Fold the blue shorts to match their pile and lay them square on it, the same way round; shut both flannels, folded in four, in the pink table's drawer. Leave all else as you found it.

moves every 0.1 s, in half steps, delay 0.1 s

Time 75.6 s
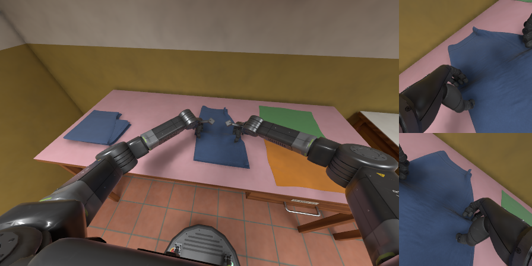C547 R551647380488599503513499599048t515513624i521572626m504581625r487570622l472565609e598578293 L499647387512599499486501401045t515484624i521427626m504422625r488423621l472431609e431598310 E509546

Rt500506500i500494500m500495500r500495500l501495500 Lt500495500i500506500m500504501r500504500l500506500
Rt500506500i500494500m500496501r500495500l500495500 Lt500495500i500506500m500504501r500504500l501506500
Rt500507500i500493500m500496501r500495500l500495500 Lt500495500i500506500m500505500r500504500l501506500
R498506496t500507500i500493500m500496501r500495500l500495500 Lt500494500i500507500m500505500r500504501l500506500
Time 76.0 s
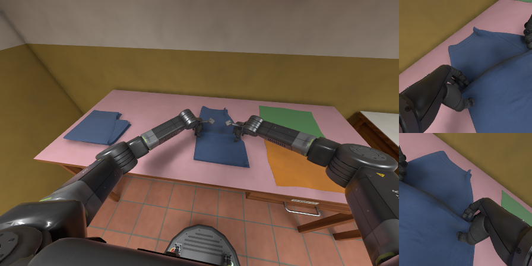C547 R551647380488599502513499599039t515517625i521566626m504576625r487564622l472559609e598578293 L499647387512599499486501401035t515480625i521434626m504426625r488427621l472438610e431598310 E509546

Rt500507499i500492499m500496500r500495500l500495500 Li500507499m500505500r500504501l500506500
Rt500508499i500492499m499495500r500494500l500495500 Lt499494499i500508499m500504500r500504500l500506500
Ri500492499m499496500r500494500l500495500 Lt499493499i500507499m500504500r500505500l500506500
Rt500506500m500496501r500494500l500496500 Li500506500m500504501r500505500l500506500
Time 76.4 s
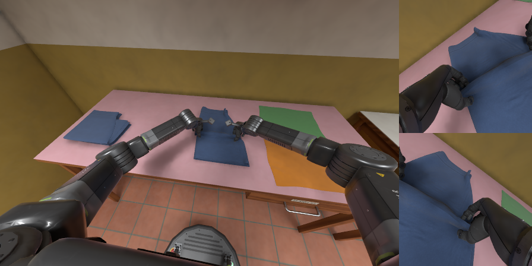C547 R550647380488599502513499599026t515523624i521559626m504569625r487558622l472552609e598578293 L499647387512599499486501401024t515476624i521441626m504432625r488432621l472446610e431598310 E509546

R500508494t500506500i500493500m500497501r500494500 L498506496t500495500i500506500m500504501r500504500
Rt500506500i500494500m500496501r500494499 Lt500495500i500506499m500504500r500505500
R500508496t500508500i500492499m500496501r500493499 Lt500494500i500507499m500505500r500505500
R500508496t500508499i500492497m500495500 Lt500492499i500507498m500505500r500505500
